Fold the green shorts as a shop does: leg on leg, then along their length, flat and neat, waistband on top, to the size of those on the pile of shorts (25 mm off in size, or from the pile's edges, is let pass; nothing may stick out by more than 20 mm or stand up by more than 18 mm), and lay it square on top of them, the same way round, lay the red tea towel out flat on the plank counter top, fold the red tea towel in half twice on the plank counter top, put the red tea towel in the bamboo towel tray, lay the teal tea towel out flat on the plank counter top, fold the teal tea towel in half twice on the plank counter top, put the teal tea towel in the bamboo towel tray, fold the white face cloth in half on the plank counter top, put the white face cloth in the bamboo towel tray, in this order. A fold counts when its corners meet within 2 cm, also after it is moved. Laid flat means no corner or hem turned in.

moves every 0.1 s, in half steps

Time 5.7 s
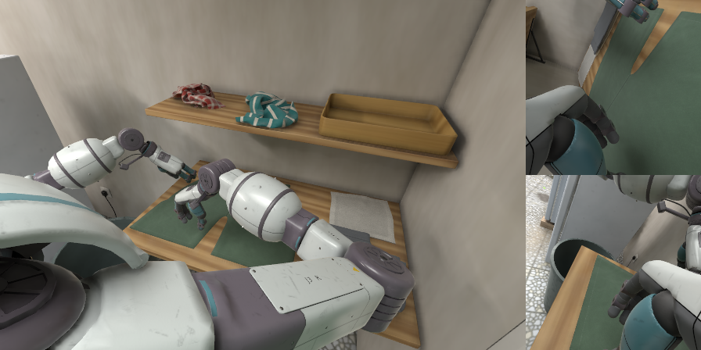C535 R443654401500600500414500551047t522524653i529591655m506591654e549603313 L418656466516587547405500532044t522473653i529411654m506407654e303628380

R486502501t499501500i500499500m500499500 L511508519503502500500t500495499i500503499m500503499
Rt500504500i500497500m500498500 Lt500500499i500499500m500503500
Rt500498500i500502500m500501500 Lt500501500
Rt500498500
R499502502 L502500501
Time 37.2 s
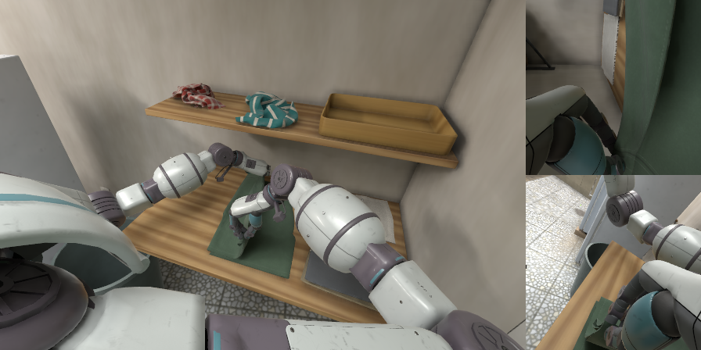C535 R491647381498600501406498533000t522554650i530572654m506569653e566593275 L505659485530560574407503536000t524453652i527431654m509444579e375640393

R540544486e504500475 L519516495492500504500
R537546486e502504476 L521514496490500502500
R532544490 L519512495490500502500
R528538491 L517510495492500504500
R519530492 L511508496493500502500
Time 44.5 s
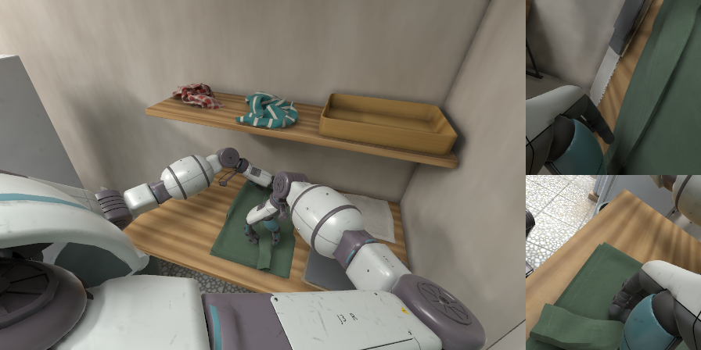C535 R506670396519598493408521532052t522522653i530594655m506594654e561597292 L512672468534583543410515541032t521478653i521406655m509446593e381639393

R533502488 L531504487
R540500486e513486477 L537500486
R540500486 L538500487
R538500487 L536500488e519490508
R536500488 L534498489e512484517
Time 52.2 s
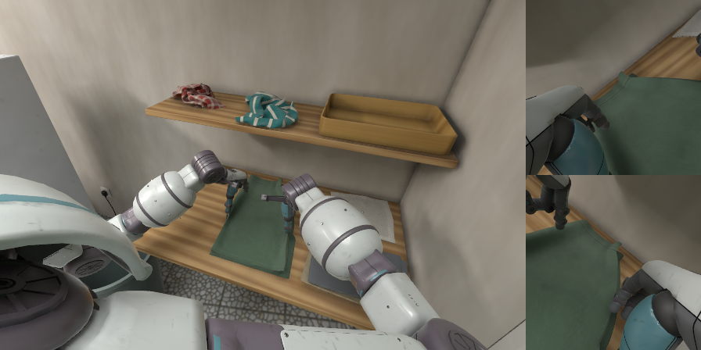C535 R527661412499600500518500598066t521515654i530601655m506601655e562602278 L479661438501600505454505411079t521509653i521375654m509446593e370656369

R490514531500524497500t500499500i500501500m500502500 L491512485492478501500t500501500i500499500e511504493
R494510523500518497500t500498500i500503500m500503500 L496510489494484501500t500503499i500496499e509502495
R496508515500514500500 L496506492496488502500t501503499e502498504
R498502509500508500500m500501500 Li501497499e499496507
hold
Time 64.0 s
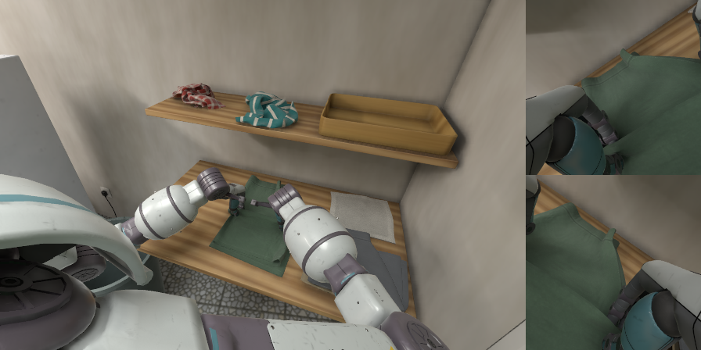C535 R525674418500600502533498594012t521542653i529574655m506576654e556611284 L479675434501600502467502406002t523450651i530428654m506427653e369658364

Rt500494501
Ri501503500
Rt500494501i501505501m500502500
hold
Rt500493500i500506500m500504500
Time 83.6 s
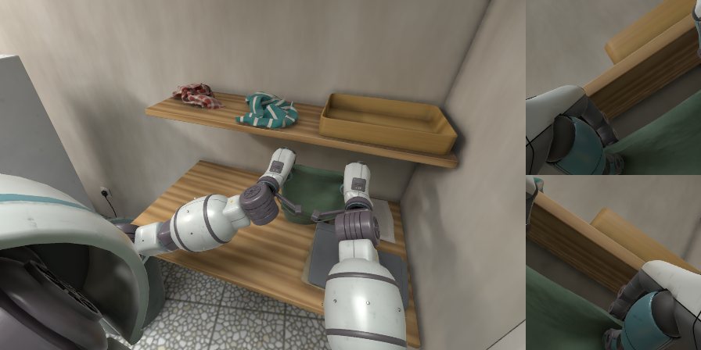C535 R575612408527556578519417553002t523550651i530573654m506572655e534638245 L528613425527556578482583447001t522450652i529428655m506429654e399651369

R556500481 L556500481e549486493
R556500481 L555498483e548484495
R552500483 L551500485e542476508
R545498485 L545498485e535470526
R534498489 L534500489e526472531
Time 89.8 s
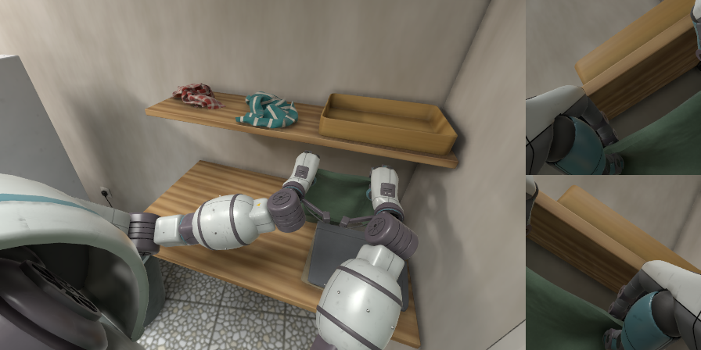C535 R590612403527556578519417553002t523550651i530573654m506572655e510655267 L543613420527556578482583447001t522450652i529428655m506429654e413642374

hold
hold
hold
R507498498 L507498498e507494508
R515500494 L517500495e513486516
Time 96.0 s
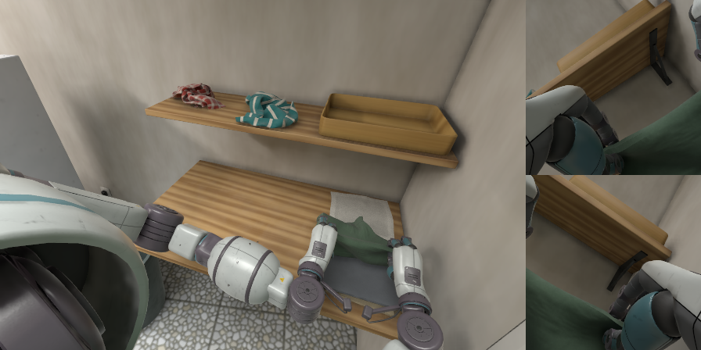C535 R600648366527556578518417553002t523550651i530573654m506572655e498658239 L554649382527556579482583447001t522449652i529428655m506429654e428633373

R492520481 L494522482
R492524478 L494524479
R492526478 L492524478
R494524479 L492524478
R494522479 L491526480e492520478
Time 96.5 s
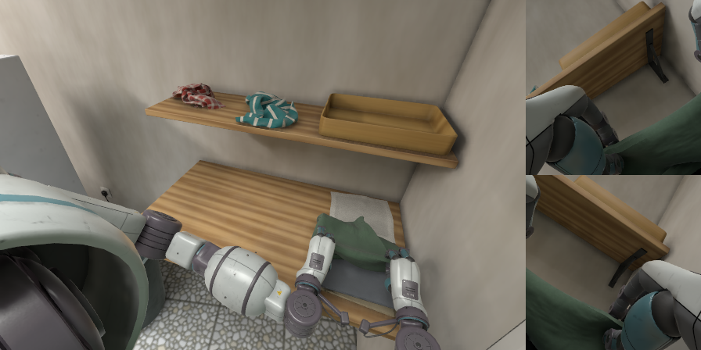C535 R599654361527556578518417553002t523550651i530573654m506572655e493660237 L552655377527556579482583447001t522449652i529428655m506429654e427637369

R492524478 L491526480e487528469
R492526478 L492526478e487526469
R492524478 L493524477
R492526478 L494526479
R492526478 L494526479
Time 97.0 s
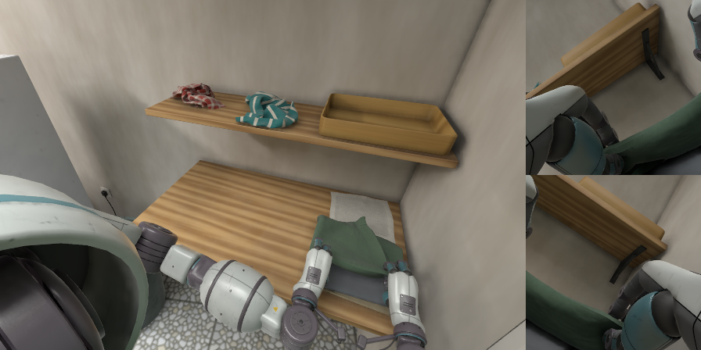C535 R597661355527556578518417553002t523550651i530573654m506572655e487661236 L550662371527556579482583447001t522449652i529428655m506429654e425642362

R492522478 L492522478
R492518475 L492518475
R492512475 L490514474
R493508477 L492510475e492514478
R492506481 L494506479e489516476
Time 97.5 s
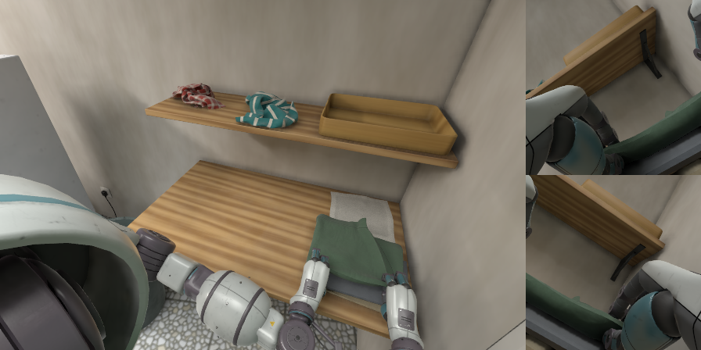C535 R595665349527556578518417553002t523550651i530573654m506572655e483662233 L548666365527556579482583448001t522450652i529428655m506429654e423645358

R494506485 L496504486e489516476
L498500493
hold
hold
hold
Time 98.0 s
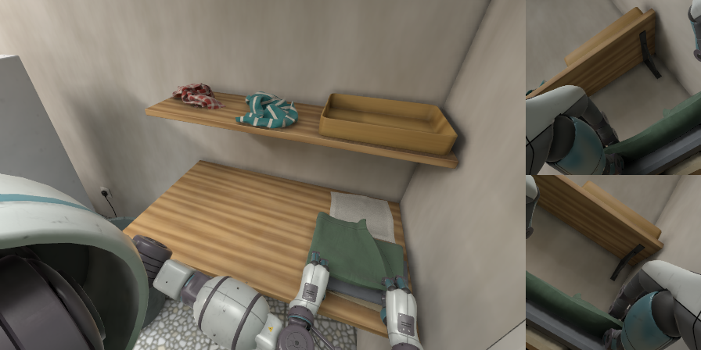C535 R594666347527556578518417553002t523550651i530573654m506572655e482662232 L547667363527556579482583447001t522450652i529428655m506429654e422647355

R498498496 L498500496
R498498493 L498500493
R498500490 L496502489
R497502487 L496502489
R494502485 L496502486
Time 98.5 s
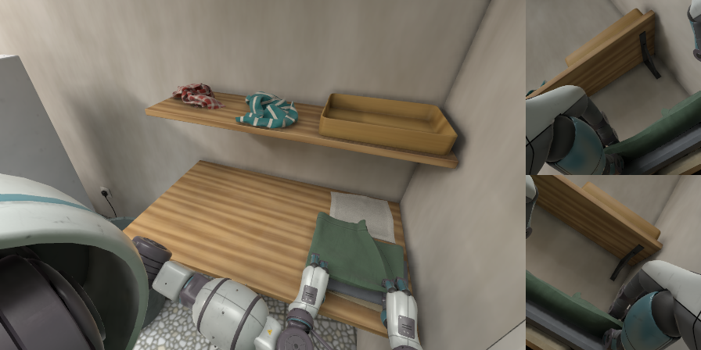C535 R593666345527556578518417553002t523550651i530573654m506572655e481662231 L547667362527556579482583447001t522450652i529428655m506429654e422647354

R493502484 L494502485
R494504485 L494504485
R496504486 L494504488
R498502490 L496504489
R498502493 L496504492
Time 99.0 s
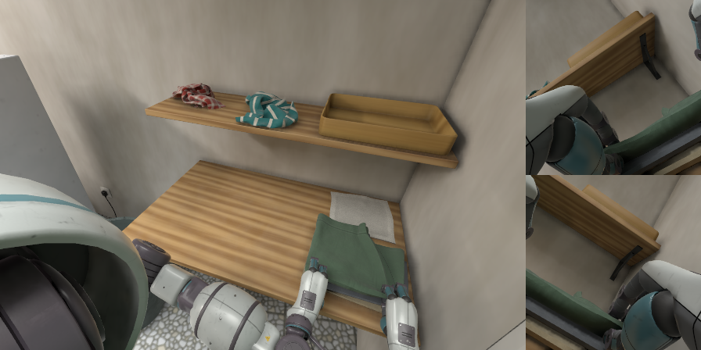C535 R592667342527556578518417553002t523550651i530573654m506572655e478662230 L545667358527555579482583448001t522449652i529428655m506429654e421648352

L499504494
hold
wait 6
Rt501517494i499486495m500493496 L500504500
R501502498t501513496i499489496m500494497 Lt501486495i501514495m500506497
Rt501511497i500490497 Lt500497499i501506498m500502499
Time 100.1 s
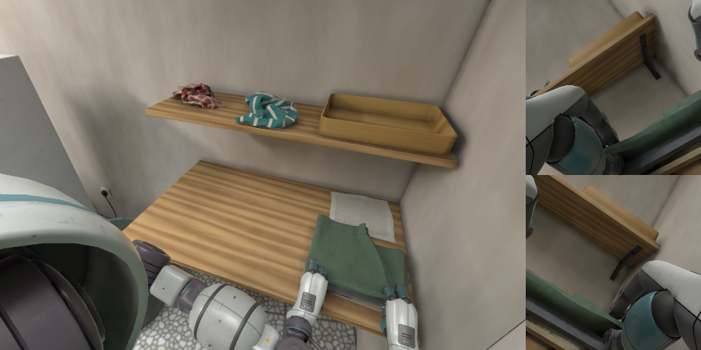C535 R592667341527556578518417553002t522550652i529573654m505572654e478662230 L545668358527555579482583448001t522449652i529428655m506429654e421648351

Rt500508497i500492497m501497498 L500506500t499507501i500499500m500498500
R500502500t500500499i500497499m500500499 Lt499509502i500498500m500498500
Rt499494501i500501500m500502500 Lt498510502i500499500m500498500
Rt499493501 L500506500t498512503
Rt499489502i500504501m500504501 Lt498516502i500498499m500497499
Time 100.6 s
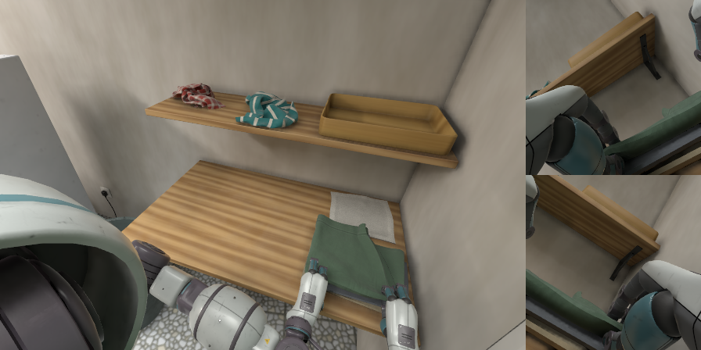C535 R592667341527556578518417553007t522547652i530574655m506574654e478662230 L545668358527555579482583448005t522451652i530425655m506425655e421648351

R501504498t499488501i500503500m500504500 Lt498518502i500497499
Rt499488502m500504500 Lt498519503m500498500
Rt499488502m500501500 L500508500t498521503
R500506500t498484503i500502500m500502500 Lt498524504i500498501m500498501
Rt498483503 L500510497t497526504m500498500
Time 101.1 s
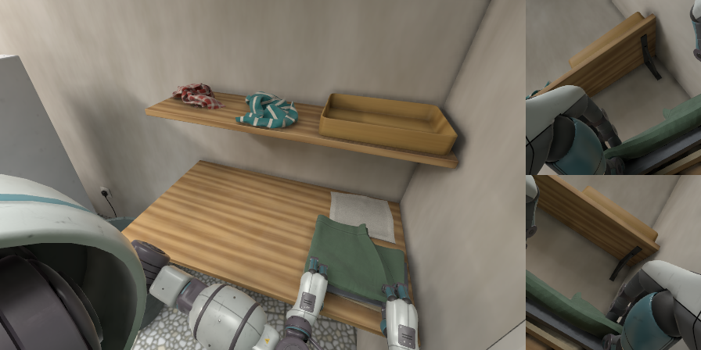C535 R592667341527556578518417553015t522543652i530578655m506579654e478662230 L545667358528555579483583448013t522455651i530421655m506422655e421648351

R500508497t498479503i500504500m500504500 Lt497530503i500496500m500496500
Ri500501500m500501500 Lt497529504i500499500m500499500
R501510498t499476502i500504500m500504500 L501514498t497534503i500496500m500496500
R500512497i500501500m500501500 L500516497t497534503i500498500m500498500
R499512492t499473502i500504500m500504500 L498516490t497539502i500495500m500495500
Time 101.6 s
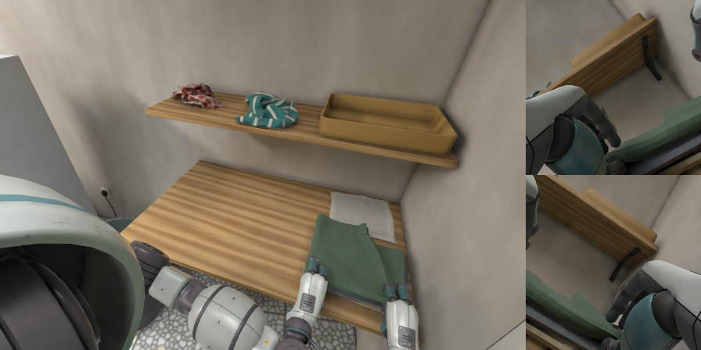C535 R591666340527556578518417553024t521537651i530582655m505582654e478662229 L545666356528555579483583447022t522460651i530417655m506417655e421648351

R495512483t499474503i500502500m500502500 L494516485i500499500m500499500e490512484
R494508475t499471502i500504500m500504500 L493514477t498541501i500497500m500497500
R491506470t499473502i500503500 L490512471t498541501
R491492472t500499500 L490504471t497541501m500498500
R489486476t500509500 L492488478t500503501e491508480
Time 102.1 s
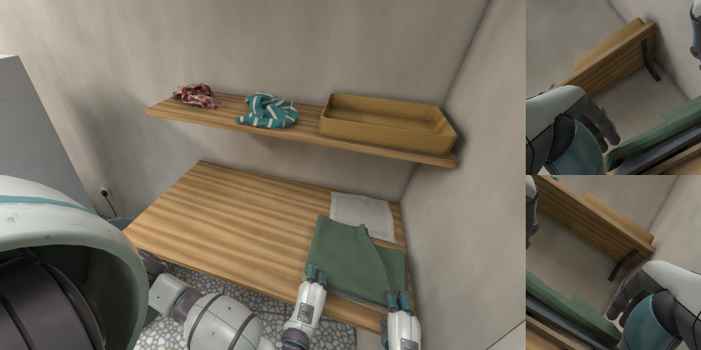C535 R589666333527556578518417553051t521515654i530587655m505587654e474661225 L542666350527555579482583447057t520491653i530414655m506413655e420651347

R489484481t501514499 L491486480t501496501e486514473
R490480484t500511499 L491484482t501491501e486512476
R492482488 L494480488t500485500e492506488
R493488492t500503500 L498486490t500486499
R497496497 Lt500489499
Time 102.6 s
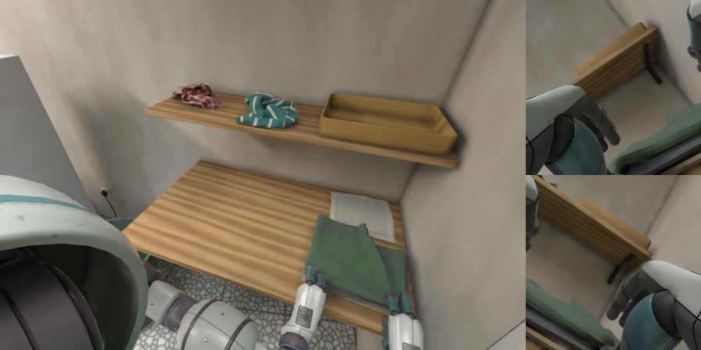C535 R587662330527556578518417553038t521529653i530587655m505587654e472660220 L541662346527556578482583447041t521475654i530414655m506413655e417653343

hold
hold
hold
L499492502496504502500
L496482505495508503500t500499500m500501500
R500500500 L495472509491514505500
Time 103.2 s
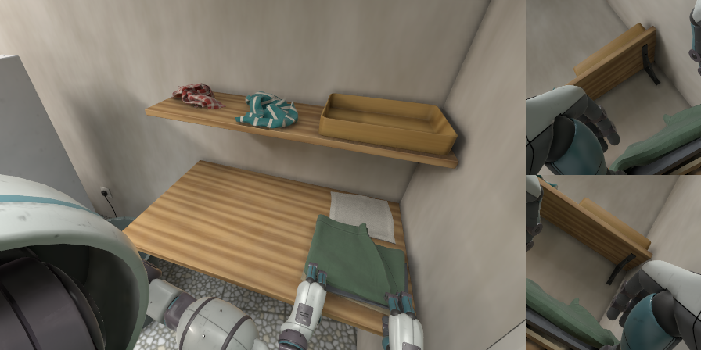C535 R587661330527556578518417553037t521529653i530587655m505587654e472660220 L541661347529557577479582446037t521471653i530414655m506413655e416653344

L494468513488518508500t500498500i500501500
L496460517485522509500e470496553
L499456520485526509500t500498500i500502500m500501500e472492560
L502456523485526509500e478482572
L502462523484526510500m500501500e480480569
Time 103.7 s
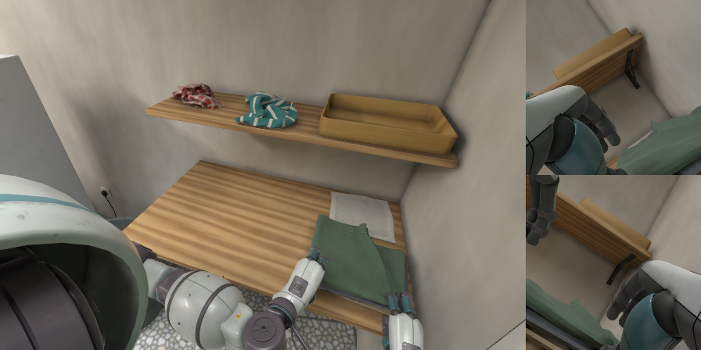C535 R587661330527556578518417553037t521529653i530587655m505587654e472660220 L541651350538569562462573443033t522469654i530415655m506415655e409652358

L504468527482526509500m500501500e478482562
L506476528482526509500t500498500i500501500m500502500e473484555
L506486528487526510500t500496499i500502500m500501500e476482555
L509490528492526514500t500498500m500502500
L512500530495528516500t500497500m500501500
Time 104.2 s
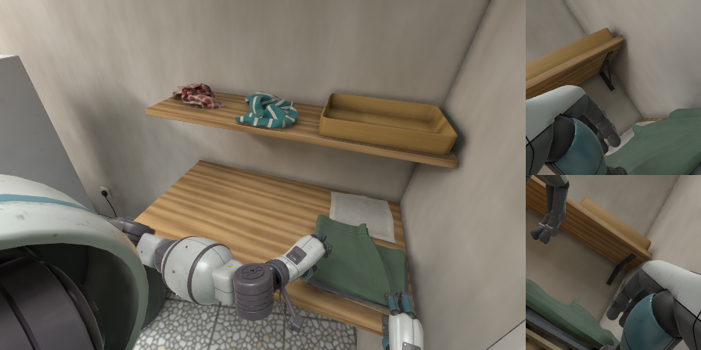C535 R587661330527556578518417553037t521529653i530587655m505587654e472660220 L542646356542580544442561446029t522466653i530417655m506417654e404647373

L516496534496528515500t500499500i500501500m500502500
L518502535497528516500t500497500i500503500
L521500535499528517500t499500500i500502500e495456563
L524502540499528517500m500501500e500448567
L527502543497528516500t499500500i500501500m500502500e503446564
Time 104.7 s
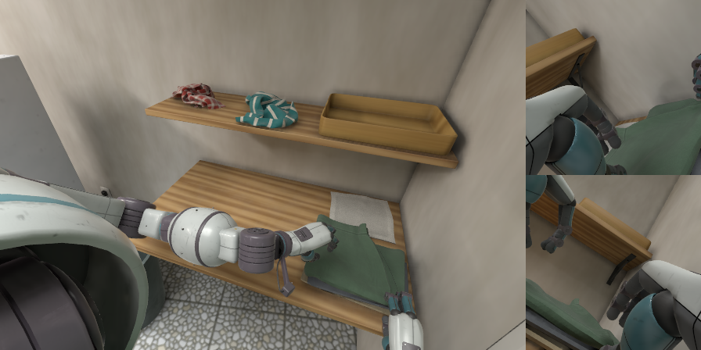C535 R587661330527556578518417553037t521529653i530587655m505587654e472660220 L547646365539586533422550462025t521465653i530420655m506419654e403636388

L529504544497528516500t500499500m500501500e505444561
L532502544497528516500t500498500i500501500m500501500e510440557
L534504548499528517500t501497500i500502500m500501500e514434555
L535504549499528517500t501494498i500504499m500502499e518432553
L537504550499528517500t500499500i500501500m500501500e521426550
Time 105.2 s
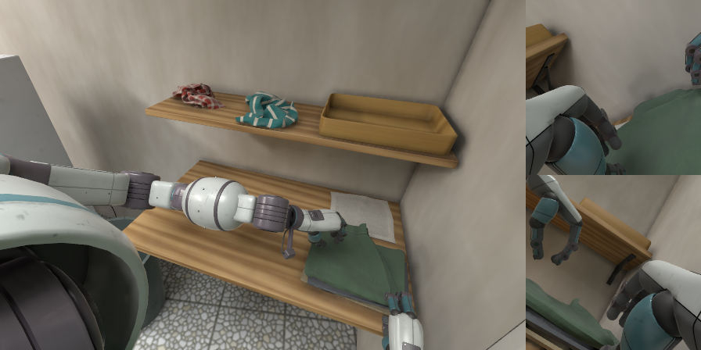C535 R587661330527556578518417553037t521529653i530587655m505587654e472660220 L555647376533592523409537483019t522461653i530422654m506421654e406621403

L537506550497528516500i500501500m500501500e526424544
L537506553499528517500t500501500m500499500e533420539
L538510554499528517500t500494499i500504499m500502500e540420533
L544514556501526518500t500501500i500499500m500499500
L549518560502526520500t500496499i500502499m500501499
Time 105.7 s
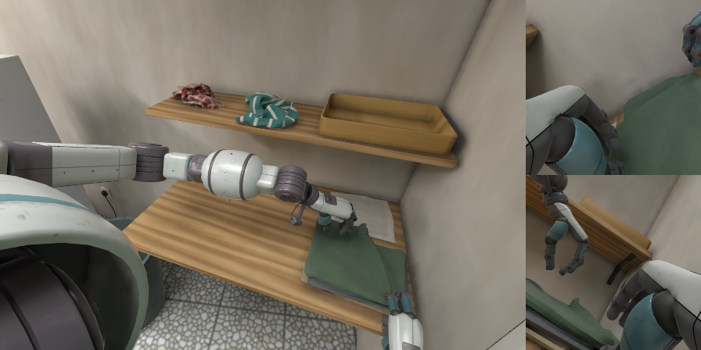C535 R587661330527556578518417553037t521529653i530587655m505587654e472660220 L565649389523596517403522506015t522458652i530425654m506422654e415600412

L552524563502526520500t500502501i500499501m500501501
L552528566502526517500t500500501m500500501
L551528561503524515500t500493498i500504499m500502499
L546526555501520514500t500499500i500502500m500503500
L537518543501516511500t500496499i500503499m500502499
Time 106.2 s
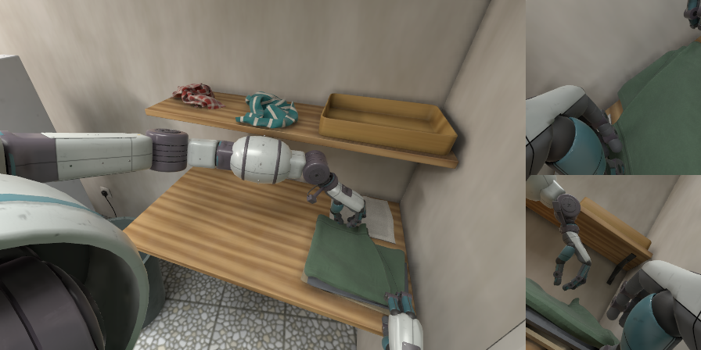C535 R587662330527556578518417553037t521529653i530587655m505587654e472660220 L576656404512598515404508527010t522456652i530426654m506423654e434589406

L525514530502512507500t501491498i500506498m500503499
L513508516503506503500t500502500i500499500m500501500
Lt499506501m500500501
L500500500502500501500
Lt500503501i500498501
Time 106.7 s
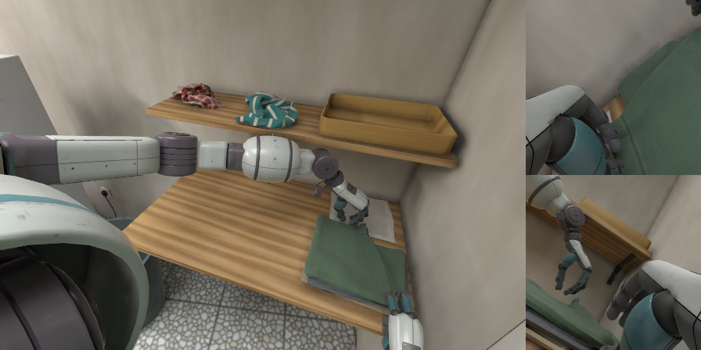C535 R587661330527556578518417553037t521529653i530587655m505587654e472660220 L581658409508598515406503533012t521458652i530426654m506425654e441588400

L500500500
hold
L500502500
L501506498
L501510498
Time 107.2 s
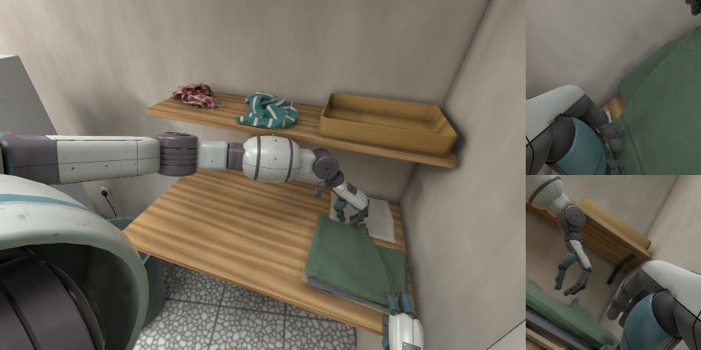C535 R587661330527556578518417553037t521529653i530587655m505587654e472660220 L581658409508598515406502533013t521459653i530425655m506425654e442588400

L501512498
L501512498
L500514497
L500516497
L501518498
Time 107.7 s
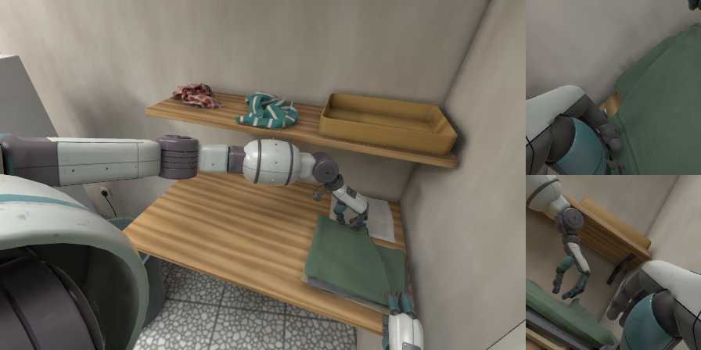C535 R587661330527556578518417553037t521529653i530587655m505587654e472660220 L581662408508598516406502533013t521459653i530425655m506425654e442590399

L501518498
L500516500
L500514500
L500512500e501498498
L500510500
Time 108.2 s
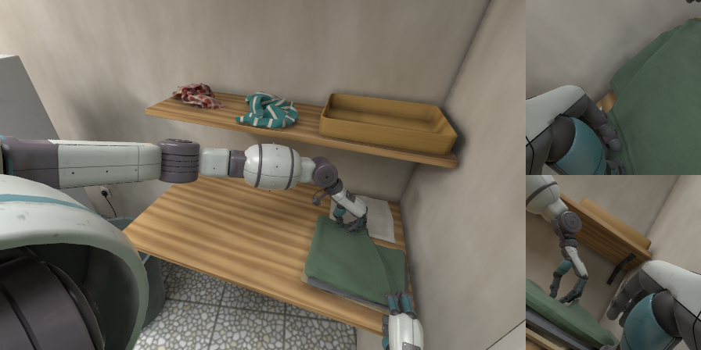C535 R587661330527556578518417553037t521529653i530587655m505587654e472660220 L581666408508598515406502533013t521459653i530425655m506425654e443591397

L499508502
hold
hold
hold
L502508501t500502501i500498500m500498500
L503506500t500503501
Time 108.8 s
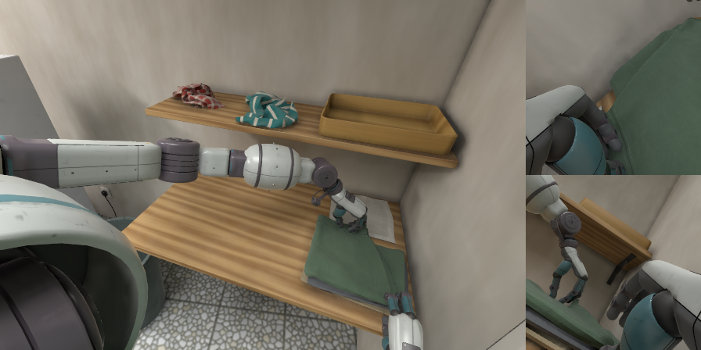C535 R587661330527556578518417553037t521529653i530587655m505587654e472660220 L581666408508598515406503533013t521459653i530425654m506425654e443591397

L504506498t500505500i500495500m500496500
L506508499t500503500i500496500m500499500
L506508499t500507500i500492501m500496500
L506506499t501505500m500498500
L506506499t501508500i500490501m500495500
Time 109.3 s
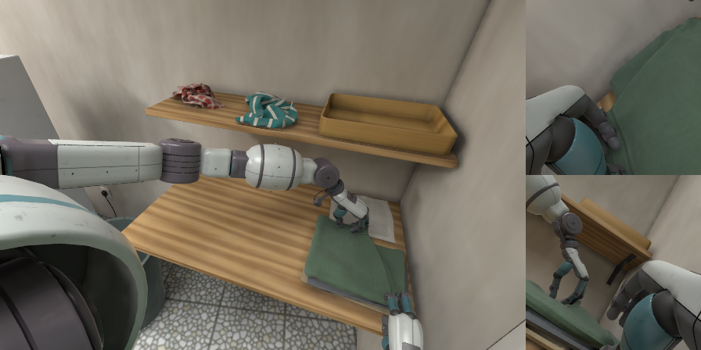C535 R587661330527556578518417553037t521529653i530587655m505587654e472660220 L582666408508598516406502533021t521463653i530423654m506421654e445591396

L506506499t501507501m500498501
L507506498t501509501i500487501m500495500
Lt501508501i500490501m500497500
L506508499t501510501i500489501m500495500
L506508499t501509501
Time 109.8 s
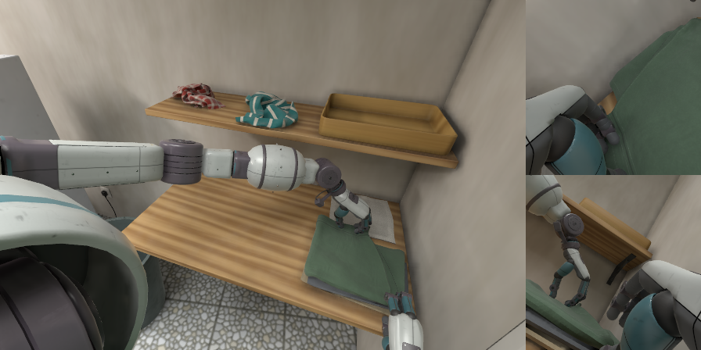C535 R587661330527556578518417553037t521529653i530587655m505587654e472660220 L584666407508598516406502533035t521469653i530412654m506415654e446591394

Lt501511501i500491501m500496500
L503508500t501510500m500497500
L504508501t501511500i500491501m500496500
L504508501t502511500
L504508501t502512500i500491500m500496500
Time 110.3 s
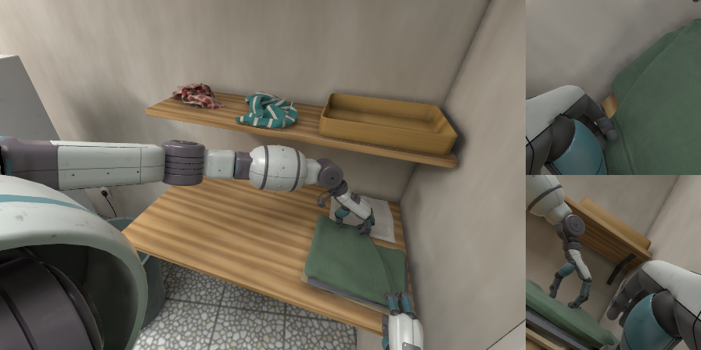C535 R587661330527556578518417553037t521529653i530587655m505587654e472660220 L585666407508598515406503533047t521476653i530407655m506410654e448590393

L503508500t502511501m500496500
L503508500t502512501i500492500m500496500
L503508500t501512501i500493500m500496500
L503508500t502512500i501494500
L503508500t502512500i501494500m500497500
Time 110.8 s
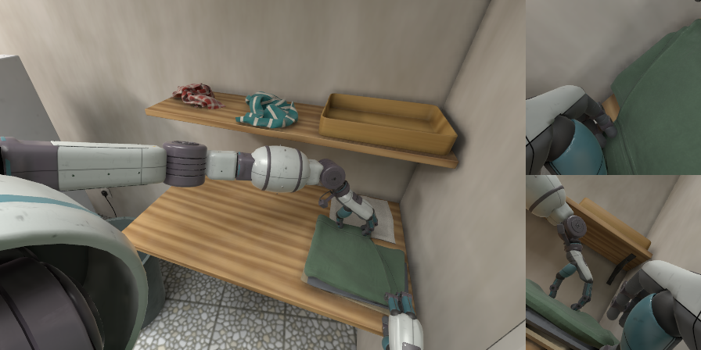C535 R587661330527556578518417553037t521529653i530587655m505587654e472660220 L586666406508598516406502533061t521483653i530398654m506404654e449590391

L502508501t502511500m500497500
L502508501t502512500i500496500m500496500
L502508501
L503508500t502512500i500496500m500497500
L503508500t502511500i500496500m500497500
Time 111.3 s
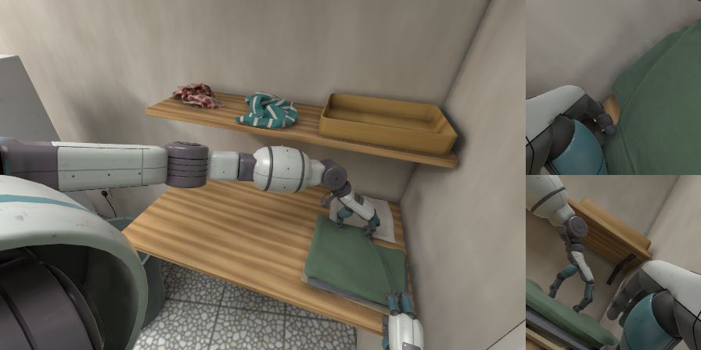C535 R587661330527556578518417553037t521529653i530587655m505587654e472660220 L587666406508598516406502533071t521489653i530395654m506399654e451590390

L502508501
L500508503t502507500i500499500
Lt501498500i500502500m500502500
Lt501489500i500506500m500504500
Lt501482499i500510500m500506499
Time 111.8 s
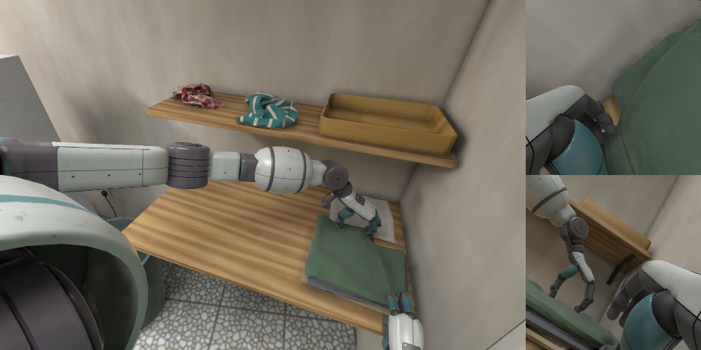C535 R587661330527556578518417553037t521529653i530587655m505587654e472660220 L588666406508598516406502533073t521490653i530395654m506399654e452590389

Lt501482499i500511500m500505499
Lt501489500m500504500
Lm500504500
Lt500498500m500504500
hold
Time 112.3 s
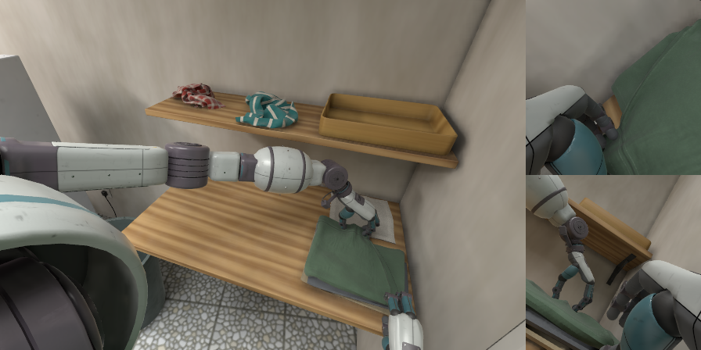C535 R587661330527556578518417553037t521529653i530587655m505587654e472660220 L588666406508598516406502533051t521477653i530404655m506407654e451590389

Lt501499500
L499506502i500502500
L500500500t501500500m500501501
L502494501i500501500
L502488501
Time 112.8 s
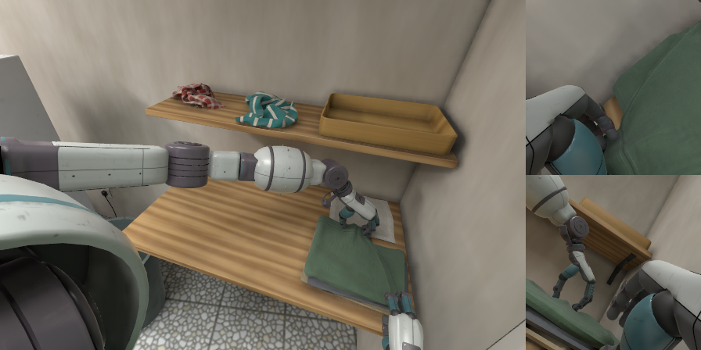C535 R587661330527556578518417553037t521529653i530587655m505587654e472660220 L588665406508598516406502533051t521478653i530405655m506409655e451590389

L500482500t500501500m500499500
L500482500501500498500t500503500i500497500m500495500
L501484498504500498500i500499500
L500486497507500498500t500505500i500496500m500494500
L501486496508500496500t500501500i500499500m500498500
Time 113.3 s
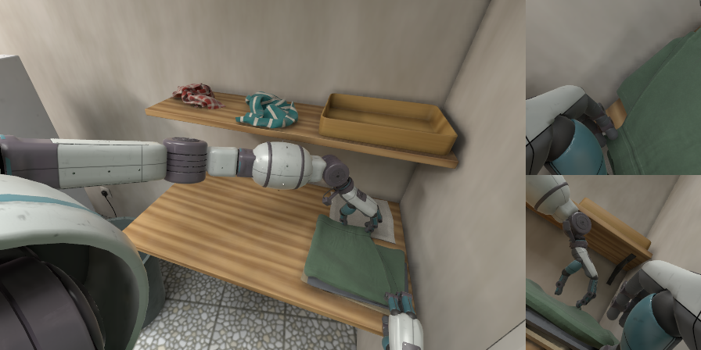C535 R587661330527556578518417553037t521529653i530587655m505587654e472660220 L588661406509598519406502533059t521482653i530402655m506402655e449588392

L500488497508500496500i500501500
L500490497508500496500i500501500
L499490494508500496500t500493500i500504500m500502500
L499492494507500498500t500498500i500502500e492486514
L499492494507500498500t500496500i500504500m500505500
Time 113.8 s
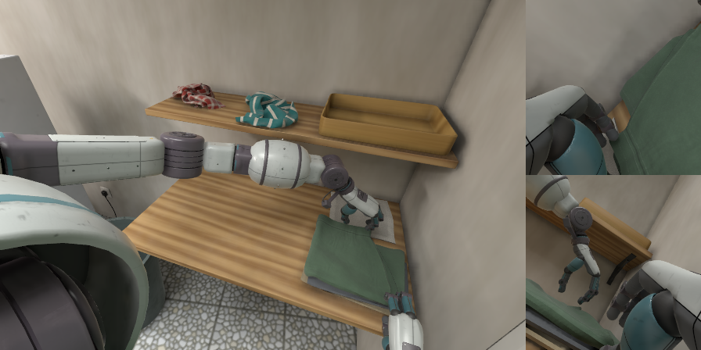C535 R587661330527556578518417553037t521529653i530587655m505587654e472660220 L588658405512596526406503533053t521478653i530405655m506404655e447586396

L499492494508500499500t500497500i500505500m500505500
L498496493510500498500i500505500m500505500
L499496494508500496500t500497500i500505500m500505500
L499498494507500498500t500497500
L498498496506500499500t500497500i500503500m500503500
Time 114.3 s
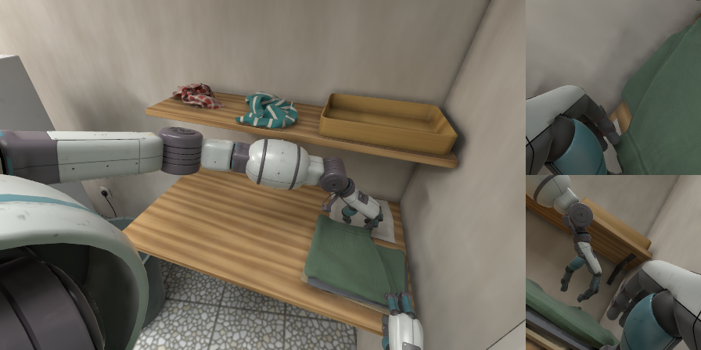C535 R587661330527556578518417553037t521529653i530587655m505587654e472660220 L588656404514593533406502533041t522473653i530412655m506412655e445584398

L498500496504500498500t500499500
Lt500492499i500507499m500504499
Lt500498500i501500500m500501500
Li500498500m500499500
hold
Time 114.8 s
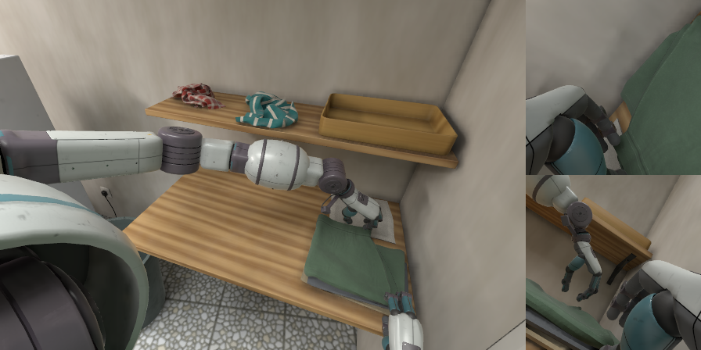C535 R587661330527556578518417553037t521529653i530587655m505587654e472660220 L588657404515593534406503533036t522470653i530414655m506414654e444584399

Lm500499500
L502500501t500499500i500501500m500501500
L503502503497500500500t500496499i500504499m500502499
L505502504493500502500t500498500i500503500m500503500
L506504505491500505500t500497500m500501500
L509504505489500504500t500492498i500504499m500503499
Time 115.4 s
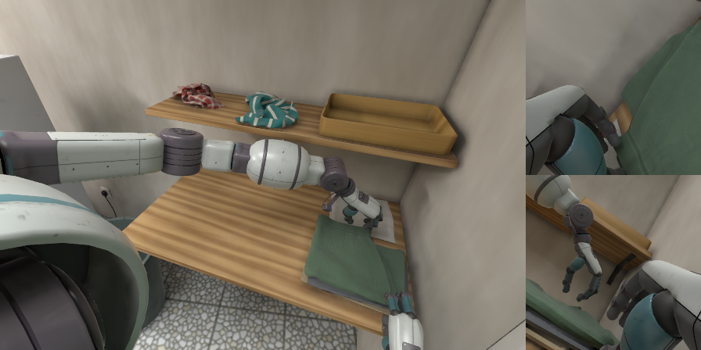C535 R587661330527556578518417553037t521529653i530587655m505587654e472660220 L589657404513594531406502533031t522468653i530416654m506415654e446585397

L511508506486500504500t500500501i500501500m500502500
L511510509486500504500t500499501i500503501m500504501
L509510508486500504500t500500501i500502501m500503501
L509512505486500504500t500496500i500505500m500505500
L506512505485500506500t500498499i500503499m500501499
